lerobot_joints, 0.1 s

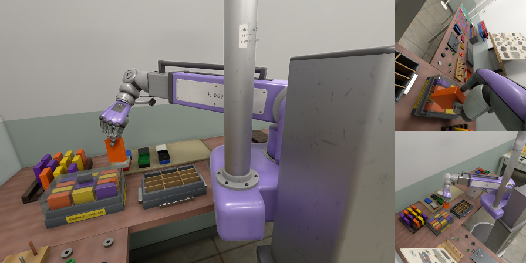R joints -60 96 73 42 -94 -118, 218 546 214, 4 35 -94, -100 9 0, 1, tips 15 33 121, 16 66 123, 7 33 70, -8 29 64, -17 31 57. Torso joints 697. Base. Camera -385 244 441, 95 2 -33, 0 -100 -5
{"j1.pos": -60.2, "j2.pos": 96.3, "j3.pos": 72.7, "j4.pos": 41.7, "j5.pos": -94.3, "j6.pos": -117.8, "grip.pos": 1, "thumb_x.pos": 15.2, "thumb_y.pos": 33.1, "thumb_z.pos": 121.5, "index_x.pos": 15.6, "index_y.pos": 65.7, "index_z.pos": 122.7, "middle_x.pos": 6.8, "middle_y.pos": 32.6, "middle_z.pos": 70.1, "ring_x.pos": -7.7, "ring_y.pos": 28.9, "ring_z.pos": 64.5, "little_x.pos": -17.3, "little_y.pos": 30.8, "little_z.pos": 57.0, "t1.pos": 697.3, "forward.pos": 0.0, "left.pos": 0.0, "turn_left.pos": 0.0}

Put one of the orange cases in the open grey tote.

{"j1.pos": -57.3, "j2.pos": 94.8, "j3.pos": 47.7, "j4.pos": 41.4, "j5.pos": -102.6, "j6.pos": -128.3, "grip.pos": 0, "thumb_x.pos": 16.0, "thumb_y.pos": 42.7, "thumb_z.pos": 117.7, "index_x.pos": 16.4, "index_y.pos": 55.8, "index_z.pos": 120.8, "middle_x.pos": 6.7, "middle_y.pos": 32.6, "middle_z.pos": 70.0, "ring_x.pos": -7.9, "ring_y.pos": 29.1, "ring_z.pos": 63.5, "little_x.pos": -16.8, "little_y.pos": 30.9, "little_z.pos": 57.6, "t1.pos": 697.3, "forward.pos": 0.0, "left.pos": 0.0, "turn_left.pos": 0.0}
